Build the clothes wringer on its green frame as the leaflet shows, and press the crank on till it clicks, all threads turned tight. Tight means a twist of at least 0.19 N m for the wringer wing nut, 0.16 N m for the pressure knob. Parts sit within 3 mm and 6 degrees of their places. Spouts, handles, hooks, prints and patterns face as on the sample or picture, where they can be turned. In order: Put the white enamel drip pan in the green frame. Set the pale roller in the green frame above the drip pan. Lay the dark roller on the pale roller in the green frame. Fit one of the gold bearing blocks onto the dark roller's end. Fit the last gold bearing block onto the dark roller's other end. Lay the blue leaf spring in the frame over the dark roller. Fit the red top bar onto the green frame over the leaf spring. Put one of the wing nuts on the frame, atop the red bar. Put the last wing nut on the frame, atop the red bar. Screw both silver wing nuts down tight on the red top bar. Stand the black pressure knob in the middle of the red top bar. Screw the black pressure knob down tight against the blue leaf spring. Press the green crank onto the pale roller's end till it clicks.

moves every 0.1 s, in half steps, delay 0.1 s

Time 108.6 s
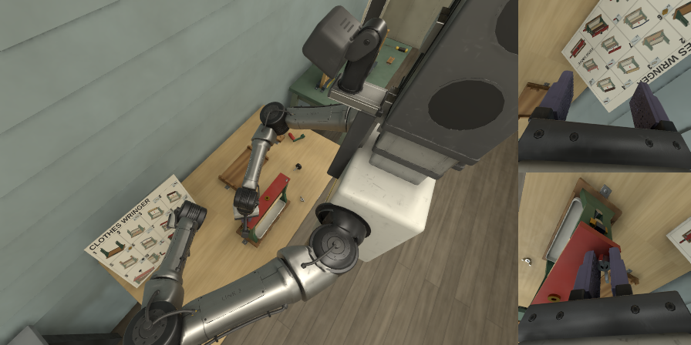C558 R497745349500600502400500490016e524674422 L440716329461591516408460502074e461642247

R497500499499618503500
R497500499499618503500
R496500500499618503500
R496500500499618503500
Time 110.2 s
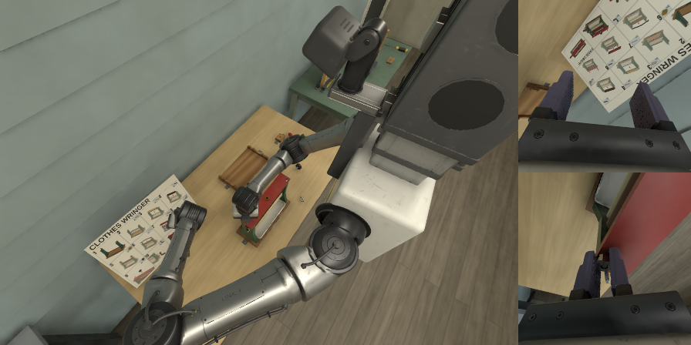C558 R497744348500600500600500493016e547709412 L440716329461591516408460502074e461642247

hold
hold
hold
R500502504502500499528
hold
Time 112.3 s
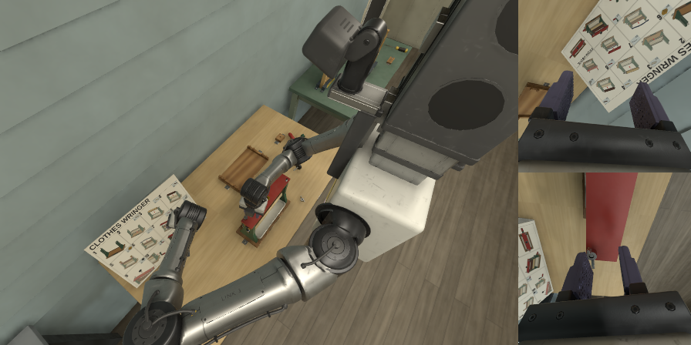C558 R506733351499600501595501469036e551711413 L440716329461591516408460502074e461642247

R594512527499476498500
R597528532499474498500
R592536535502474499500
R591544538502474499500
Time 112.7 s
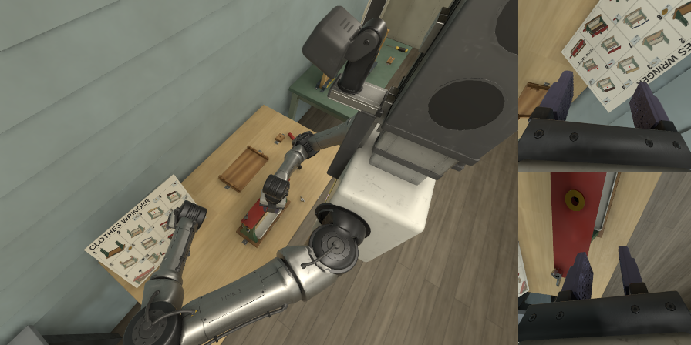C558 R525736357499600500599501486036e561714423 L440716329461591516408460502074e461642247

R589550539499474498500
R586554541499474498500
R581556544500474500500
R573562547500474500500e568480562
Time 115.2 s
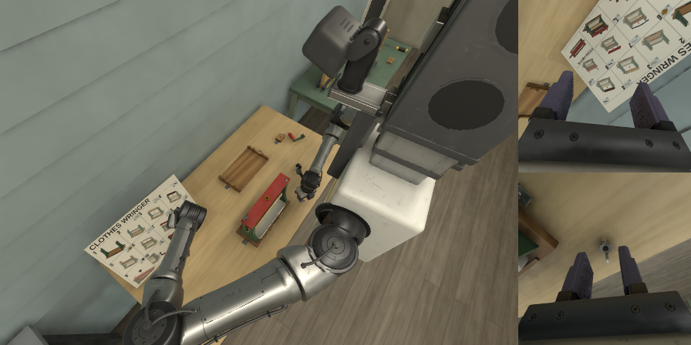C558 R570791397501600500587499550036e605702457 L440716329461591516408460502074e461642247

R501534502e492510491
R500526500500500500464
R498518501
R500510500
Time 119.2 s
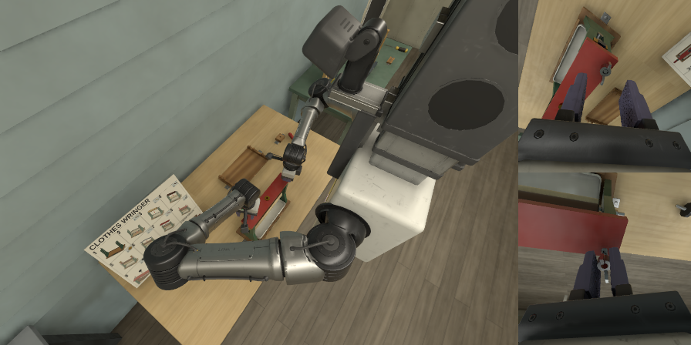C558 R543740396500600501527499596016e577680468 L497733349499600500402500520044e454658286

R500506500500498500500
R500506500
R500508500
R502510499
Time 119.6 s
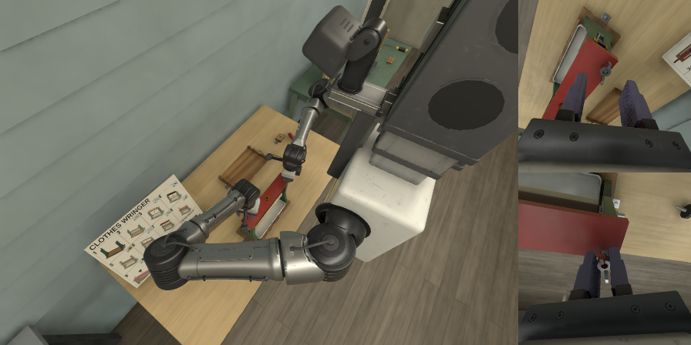C558 R543741396500600501526499596016e577680468 L497733349499600500402500520044e454658286

R502508499
R500506500
hold
hold
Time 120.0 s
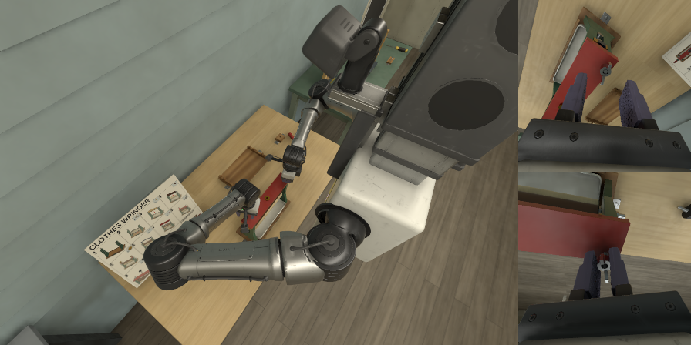C558 R543743396500600501526499596016e577681468 L497733349499600500402500520044e454658286

hold
R500506500 L498508501
R500510500500508500500 L498518501
R500508500500546500500e513518494 L499532498
R500502500498588501500e526528493 L499538498502500499500
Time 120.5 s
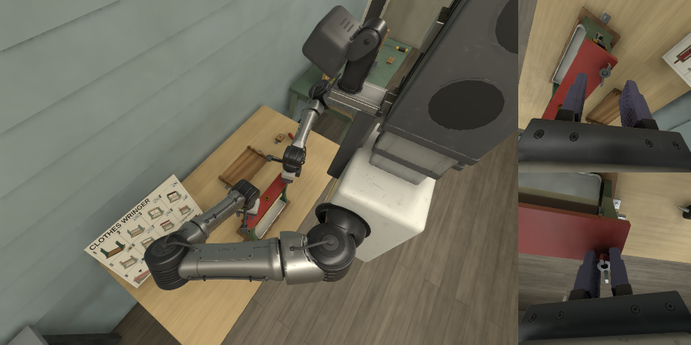C558 R543744396500600501528499596016e578682468 L497734349500600500402500520044e454659286

R500502500499610503500 L497540499
R500502500499616503500 L498536501
R500502500500616500500e535536484 L498524501
R500502500500618500500 L500516500
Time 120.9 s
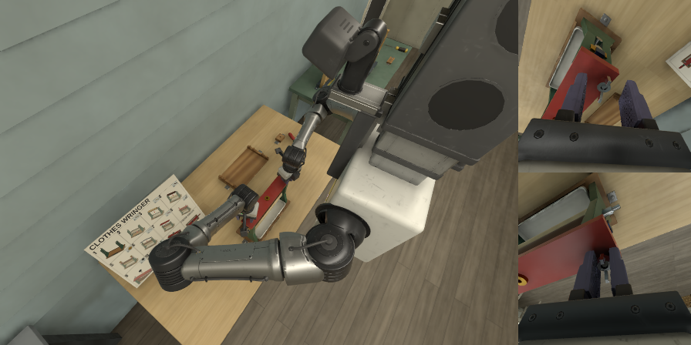C558 R543744396500600501583500556016e584689466 L497742349500600500402500520044e455664286

R500502500499616503500
R500502500499608503500e531534481
R500502500500570500500
R500502500500528500500
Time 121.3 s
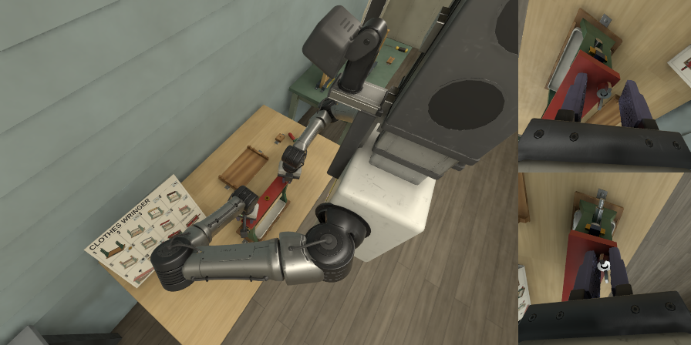C558 R543744396500600501598501478016e591696462 L497744349500600500402500520044e456665286

L500500500
R501502502500500500500
R501502502500500500528
hold
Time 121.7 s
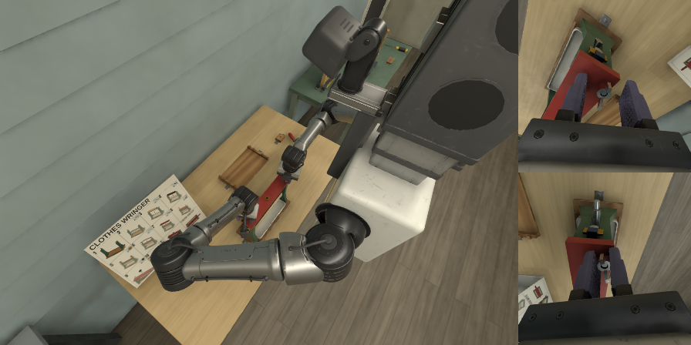C558 R543744396500600501594500465016e592697461 L497744349500600500402500520044e456665286

hold
hold
hold
hold
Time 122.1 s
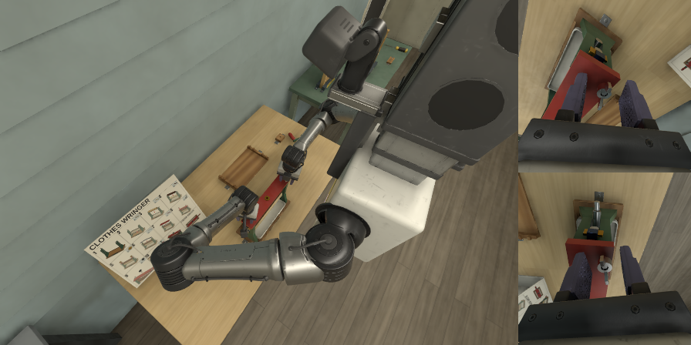C558 R543744396500600501594500465043e592697461 L497744349500600500402500520044e456665286

R499498498500492500500 L500500500500498500500
R499498498500456500500 L500500500500482500500e500500500
R499500498500416500500 L500500500500466500500
R500500500500394500500 L500500500500458500500
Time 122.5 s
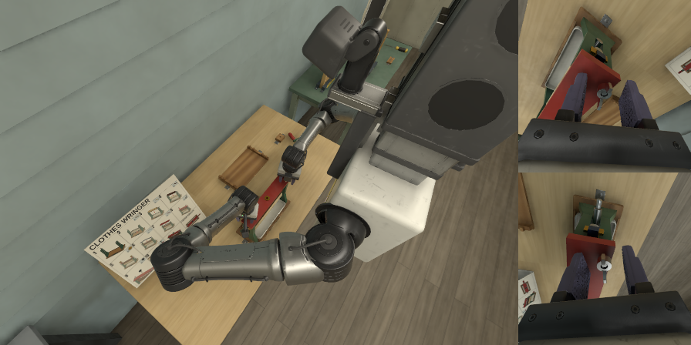C558 R543744396500600501599500485044e591696462 L497744349500600500401500512044e456665286

R500500500499390498500e467462518 L500500500499458498500
R500500500501390497500 L500500500499458498500
R498500501502390499500 L498500501500456500500
R500500500500390500500e464462515 L502500499500456500500
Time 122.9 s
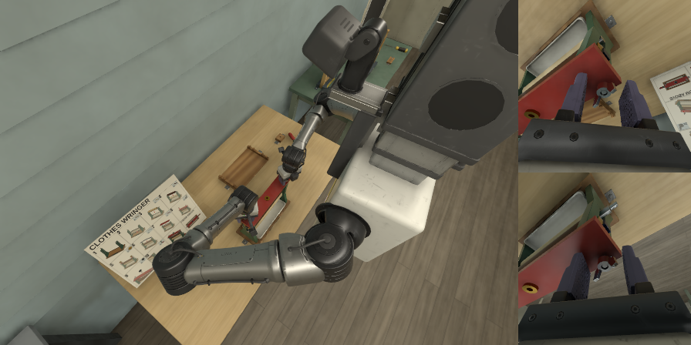C558 R543744396500600501581499559044e584689465 L497744349501600500402501482044e457668284

R500498500499390498500 L502500499500456500500
R498498501501390497500 L500500500500458500500
R500500500501390497500e464462506 L500500500500458500500
R500500500500390500500 L500500500500458500500
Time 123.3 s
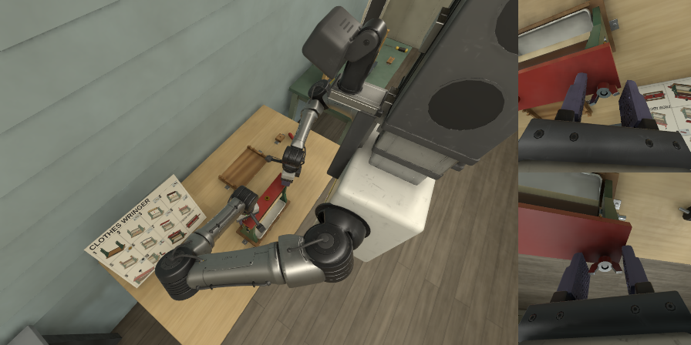C558 R543744396500600501516499599044e577682468 L497744349500600500412500452044e458672282

R500500500500390500500e461458505 L498500501500458500500
R499500498500390500500 L500500500500458500500e504510495
R499500498501390497500 L502500499500458500500
R500498500501390497500 L500500500500456500500
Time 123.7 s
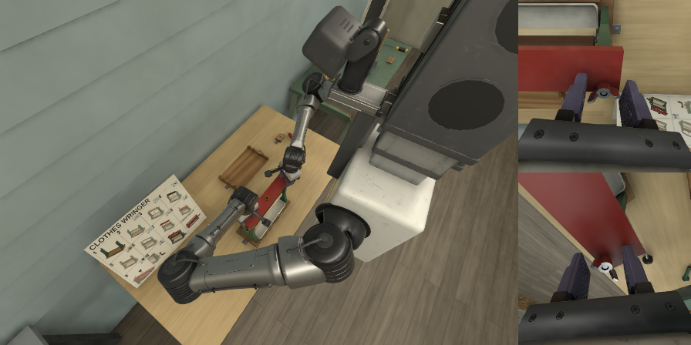C558 R543744396499600501441499581044e569673469 L497744349500600500431500428044e459674280

R500500500501390497500e455454495 L500502500499456498500
R500500500500390500500 L500500500499458498500
R498500501502390499500e473474493 L498500501500458500500
R500498500502392499500e495494499 L500500500500458500500
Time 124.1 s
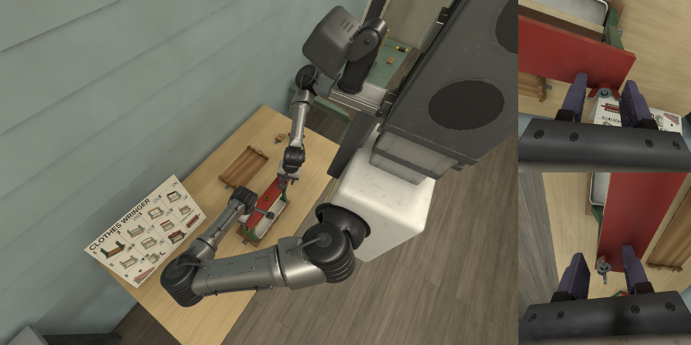C558 R543744396499600501401499516044e560664468 L497744349501600500456501410044e461677278

R502500499501392497500e500500500 L502500499500458500500
R500500500501390497500e496498498 L500500500500458500500
R500500500501390497500e495494499 L500500500500458500500
R500500500499390498500e498494501 L500500500500456500500
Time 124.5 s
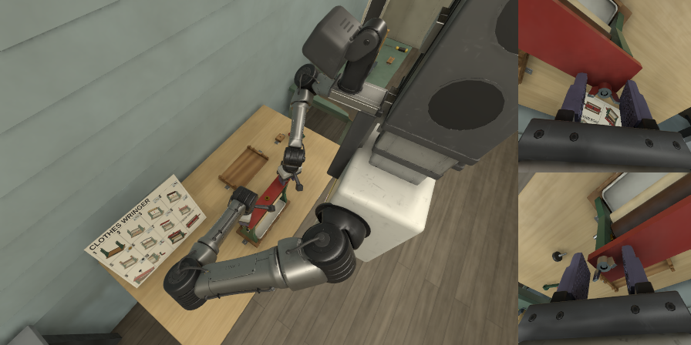C558 R543744396500600501419500442044e559663467 L497744349501600500485501401044e462680276

R500500500500390500500e501498502 L500500500500456500500
R500500500502390499500e505508501 L500500500500458500500
R500500500502390499500e503504501 L500500500499458498500
R500500500501390497500e497498499 L500500500499458498500
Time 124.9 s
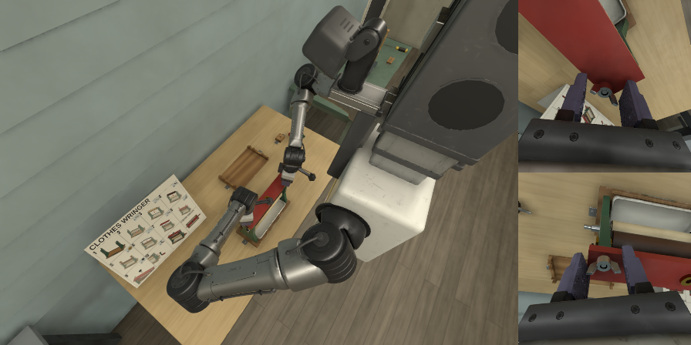C558 R543744396500600501483501401044e559663467 L497744349501600501516500401044e464683275

R500500500502396499500e498498501 L500500500500460500500
R500500500500434500500e505504501 L500500500498474501500
R500500500500474500500
hold
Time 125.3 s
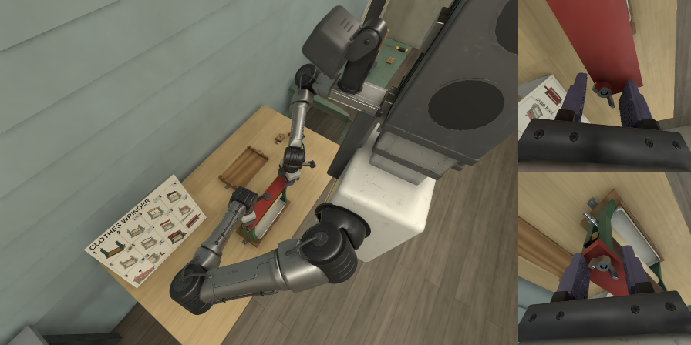C558 R543744396499600501540501408044e559663467 L497744349501600500538499408044e465685274

R499500498500500500464 L500500500500500500464
R502500499
hold
hold
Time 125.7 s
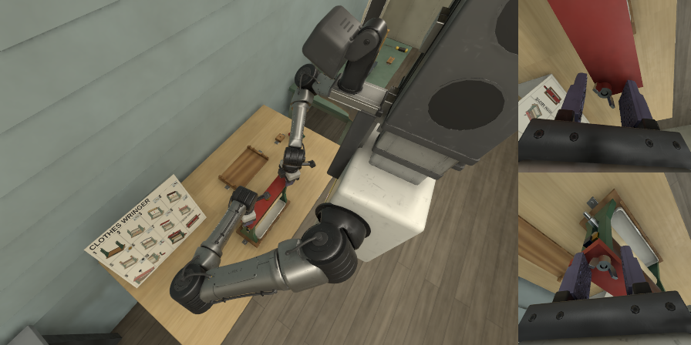C558 R543744396500600501541501409036e559663467 L497744349501600500539499408044e465685274

L500502500
R499500498
hold
hold
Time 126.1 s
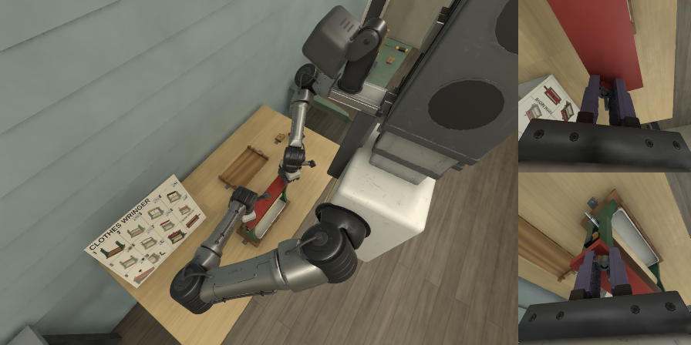C558 R543744396500600501541501409015e559663468 L497745349501600500539499408016e466686274

R499500498500508500500 L500500500500508500500
R499500498500544500500 L500500500503548501500
R499500498500582500500 L500500500503590501500e481468514
R499500498498606501500 L500500500501612502500
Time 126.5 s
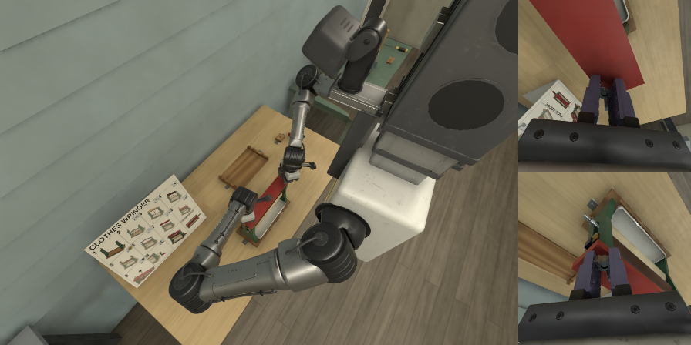C558 R543744396500600501522501403015e561664468 L497745349501600500518500402015e465685274

R500500500499612503500 L500500500501616502500
R500500500499612503500 L500500500501618502500e479464520
R499500498499612503500 L500500500503618501500
R499500498499612503500 L499498498503618501500e481458523
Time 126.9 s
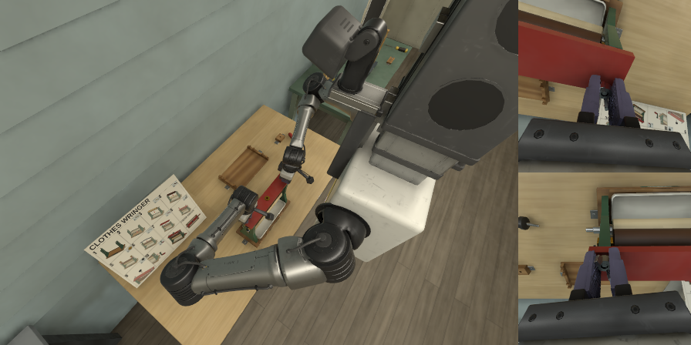C558 R543744396500600501448500415015e570674469 L497745349501600500440500420015e460677279

R499500498499610503500 L499498498503618501500
R500500500499610503500 L499498498501618502500
R500500500499610503500 L499498498501616502500e484458528
R500500500499610503500 L499498498501616502500
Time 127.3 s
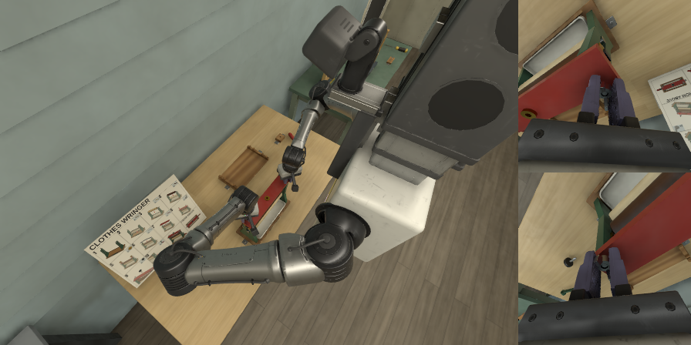C558 R543744396500600501403500477015e578682468 L497745349500600500400500491015e457669284

R499500498499610503500e530532488 L499498498501618502500
R499500498499608503500 L499498498503618501500
R500500500499610503500 L499498498500618500500e490454534
R500500500499610503500 L499498498501618502500e493464527
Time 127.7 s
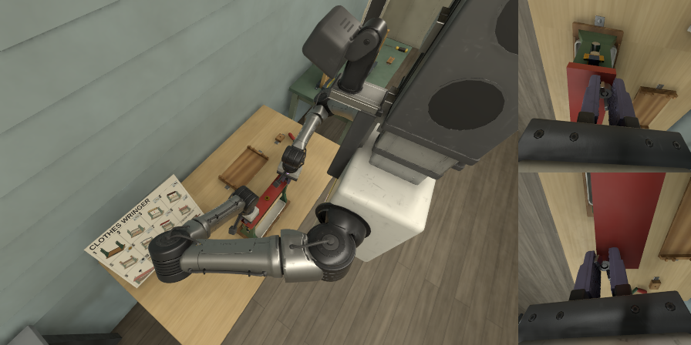C558 R543744396500600501414500552015e585689465 L497745349500600501427500568015e454660290

R500500500499610503500 L499498498501618502500e497480514
R500500500501610502500 L497498499501618502500e498494501
R500498500501610502500 L497498499501616502500e500504493
R500498500502610503500 L497498499503618501500e500498496
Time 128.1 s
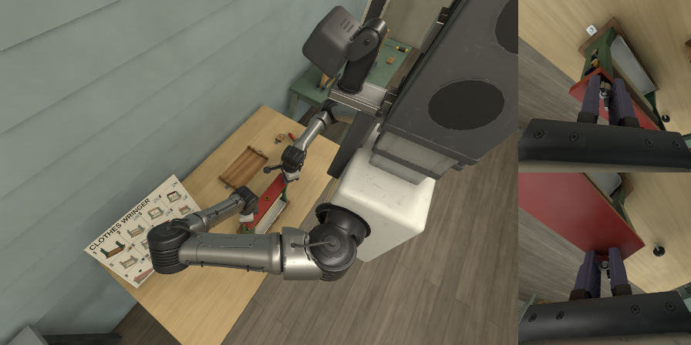C558 R543744396501600500476500597015e591697461 L497745349501600500501500600015e453656294

R500498500502610503500 L498498501503618501500e498492501
R500498500501610502500 L498498501503618501500e500500496
R500498500501610502500 L498498501503618501500e501508490
R501498502501610502500e518522480 L498498501503616501500e499498498
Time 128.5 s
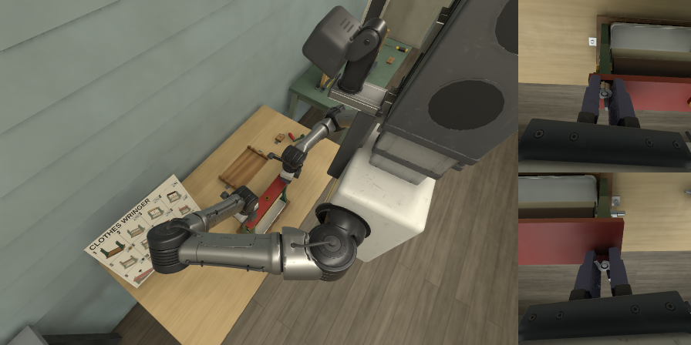C558 R543744396500600500551500586015e598704456 L497745349501600500575499566015e453655294

R501498502501610502500e507508493 L498498501503616501500e499494498
R501498502501610502500e502502496 L498498501503618501500
R501498502501610502500e502502496 L500498500503618501500e497468523
R501498502500608500500 L500498500502618499500
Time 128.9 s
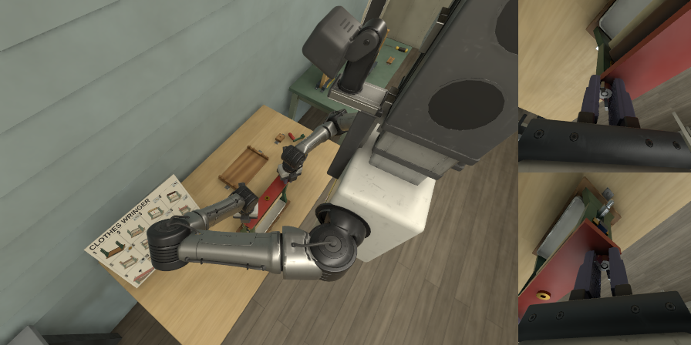C558 R543744396500600500597500524015e601707453 L497745349501600500599499489015e453654296

R501498502500602500500 L500498500502610499500
R501498502501566502500e517518478 L500498500502572499500e502462534
R503498501500526500500
R503498501500504500500
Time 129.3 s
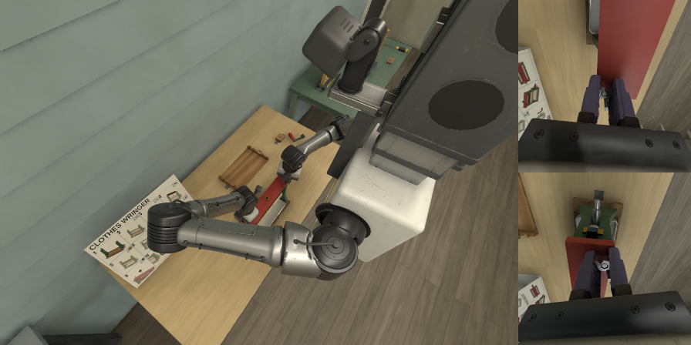C558 R542744396500600500594500467015e604711448 L497745349501600500574500432015e453646303

hold
R503498501500498500529 L500498500500500500529
hold
hold
hold
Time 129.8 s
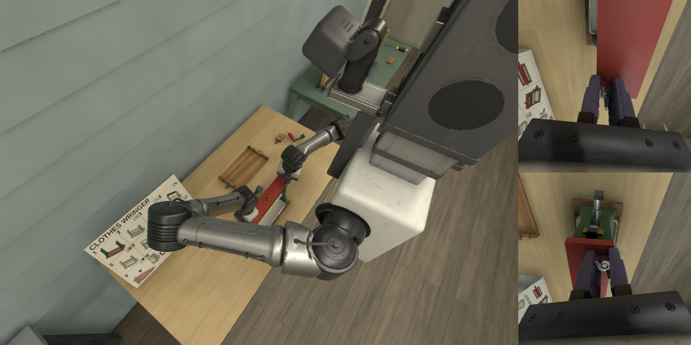C558 R542744396500600500594500466015e604711448 L497745349501600500573500432015e453645304

hold
R500500500 L500498500
hold
hold
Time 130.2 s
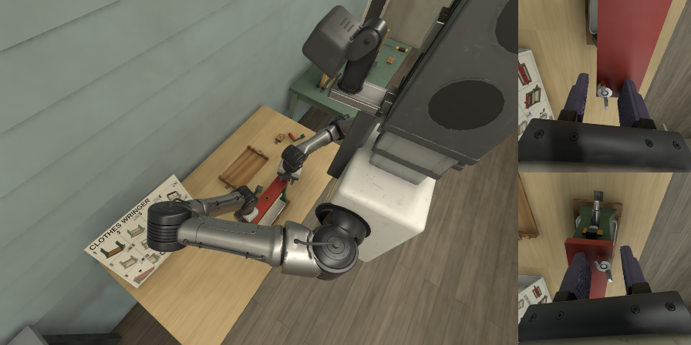C558 R543744396500600500594500466044e604711448 L497744349501600500573500432044e453645304

R500500500500492500500 L500500500500492500500
R500500500500454500500 L500500500500454500500
R500500500502412499500 L501500502499412498500
R498498501502388499500 L501500502499388498500
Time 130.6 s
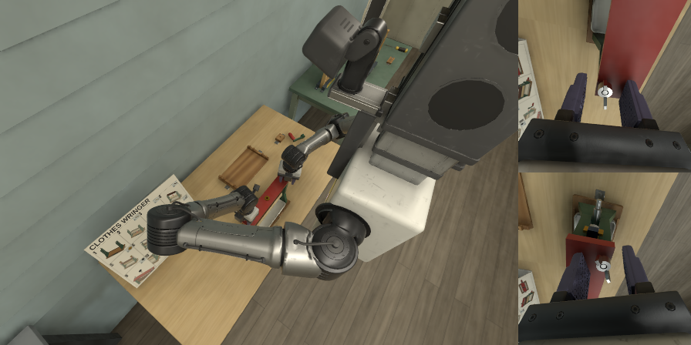C558 R543744396499600500599501487044e603710450 L497744349501600500586499449044e453647302

R500498500499384498500 L500500500500384500500
R500500500499384498500e465458538 L499500498500384500500
R500500500499384498500 L500500500500384500500
R498500501500384500500 L500500500500384500500
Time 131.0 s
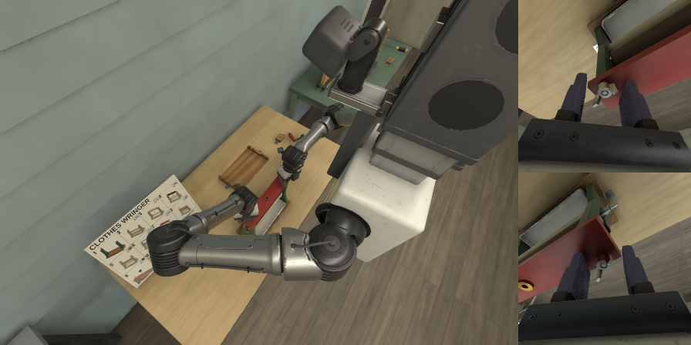C558 R543744396500600501577500564044e596702457 L497744349501600501596499528044e453656293

R500500500500384500500 L502500499499384498500
R499500498501384497500 L502502499499382498500
R499498498501384497500e460460522 L498500501498384501500
R500498500499384498500 L498500501498384501500
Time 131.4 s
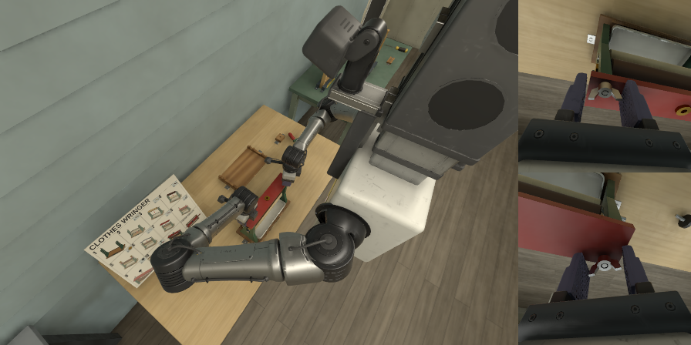C558 R543744396500600501506499600044e590695462 L497745349501600501544499590044e456665285

R501498502500384500500 L500500500500384500500
R500500500500384500500 L502502499499384498500
R499500498501384497500 L500500500499384498500
R498500501501384497500e458458512 L498500501500384500500e516534481
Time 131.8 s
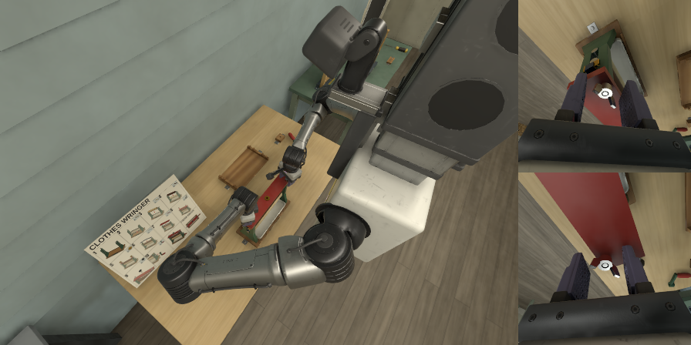C558 R543744396499600501430499572044e583687466 L497745349500600500464500593044e459674280

R497500499499382498500 L500500500500382500500
R500500500500382500500 L502500499500382500500
R500500500502384499500 L502500499499384498500
R500498500501384497500e455452504 L500500500499384498500
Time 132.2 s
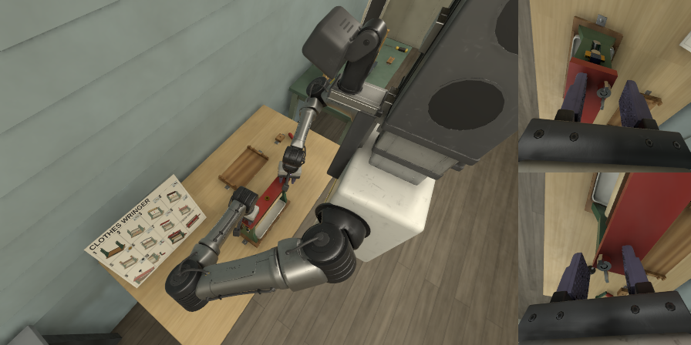C558 R543744396499600501400499496044e574678468 L497744349500600501407500536044e463682276

R497498499501384497500 L498500501499384498500
R500500500501384497500 L500500500498384501500e523532488
R502500499502384499500 L502502499498384501500
R500498500500384500500 L501500502500384500500
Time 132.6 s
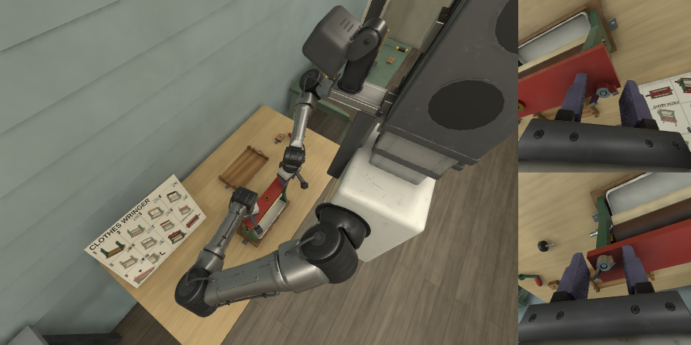C558 R543744396500600501435501424044e565669468 L497744348500600500410500455044e468689272

R500498500499384498500e468466494 L501500502499384498500
R500500500501384497500e482484494 L500500500499384498500
R500500500501384497500e497498499 L500500500500384500500
R500500500502384499500e497498499 L500500500500384500500
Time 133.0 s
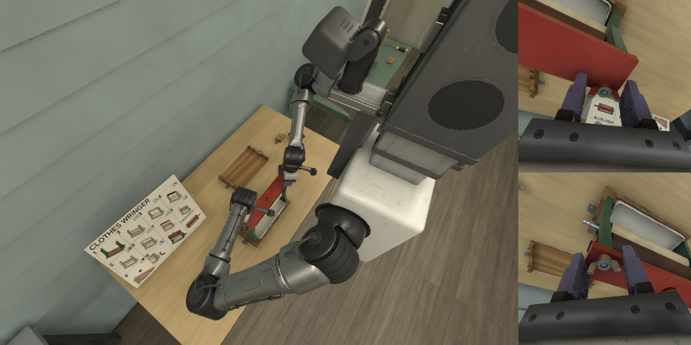C558 R543744396500600501512501401044e559662468 L497744349501600500472500404044e474697270

R500502500502392499463e496496500 L500502500500392500463
R500502500500430500500 L500502500498430501500
R500502500500480500500e503504501 L500502500500480500500
R500500500500542500500 L500502500500540500500
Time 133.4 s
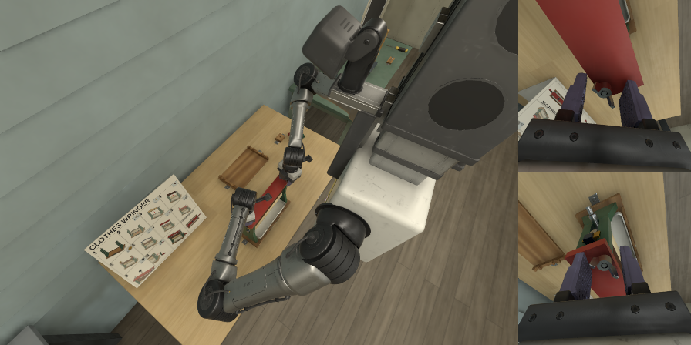C558 R543744396499600500567501426035e558662467 L497745349501600500533500405044e481704268

R499500498500588500500 L499500498500586500500e468468505
R500500500498614501500 L500500500500610500500
R500502500499618503500 L499500498500616500500
R500502500499618503500 L500500500500614500500e464460510
